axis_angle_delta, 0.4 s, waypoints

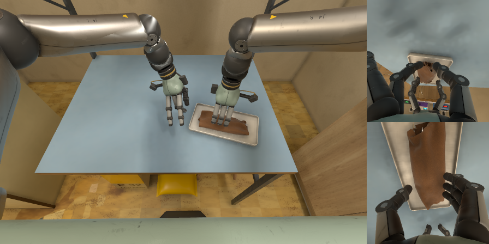R 523 -155 58, -6 1 -100, -95 30 6, 66, tips 0 -43 145, 23 40 147, 0 40 147, -23 40 146. L 558 -12 69, -17 -38 -91, 95 -29 -6, 19, tips 0 19 145, 23 -103 129, 0 -17 147, -23 -102 129. Base. Camera 128 -1 575, 57 -1 -82, -1 -100 0

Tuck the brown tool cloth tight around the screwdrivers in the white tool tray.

right position: 0.0 0.0 -0.3; rotation: 0.30 -0.90 0.31 0.1; thumb: 0.0 0.1 0.0; index: 0.0 0.1 -0.1; middle: 0.0 0.1 -0.1; ring: 0.0 0.1 0.0
left position: 0.0 0.0 0.0; thumb: 0.0 0.0 0.0; index: 0.0 0.0 0.1; middle: 0.0 0.0 0.0; ring: 0.0 0.0 0.0
base: 0.0 0.0 0.0
